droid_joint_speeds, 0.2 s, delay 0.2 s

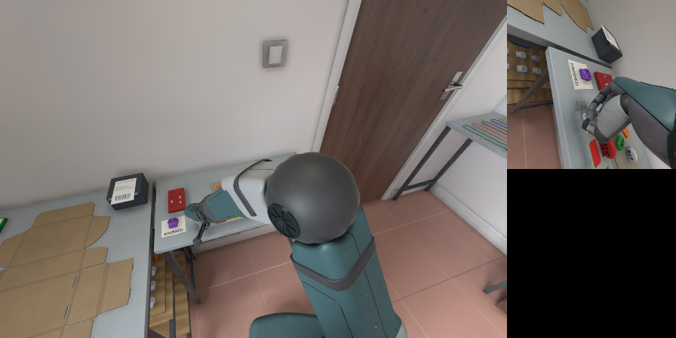R joints -50 26 118 -2 -15, 395 415 28, 14 -8 -99, 46 89 0, 0, tips 18 39 106, 19 51 107, 6 44 66. Torso joints 507. Base. Head 7 44. Camera 21 183 683, 71 9 -69, 12 -99 0

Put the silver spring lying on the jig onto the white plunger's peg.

[0.03, -0.08, 0.40, -0.73, 0.35, 0.95, -0.002, -0.043, 0.010, -0.005, 0.055, 0.005, 0.000, 0.000, 0.020, 0.000, 0.000, 0.000, 0.00, 0.00, 0.00]
